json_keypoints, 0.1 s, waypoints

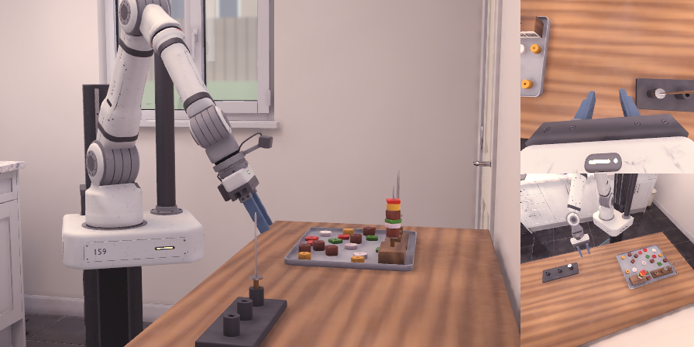R 530 273 145, 17 46 -87, 93 -36 0, 44. Base. Camera 1972 -103 432, -96 25 -12, 25 97 0
{"arm": {"points": [509.7, 218.1, 249.4, 500.6, 284.7, 145.0, 560.4, 261.7, 144.7]}, "base": [0.0, 0.0, 0.000]}

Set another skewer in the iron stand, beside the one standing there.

{"arm": {"points": [441.3, 291.9, 266.7, 428.7, 358.0, 162.3, 489.6, 338.1, 162.0]}, "base": [0.3, 0.0, 0.000]}
